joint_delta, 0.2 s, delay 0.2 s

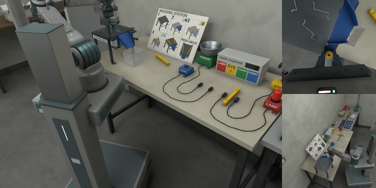R joints -69 64 -95 115 64 83 135, 488 79 203, 1 0 -100, -1 -100 0, 24. Torso joints 508. Base. Camera -704 -568 684, 76 31 -58, 33 -94 -7

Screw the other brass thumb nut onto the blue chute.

R497486503502491491449476 B500500500
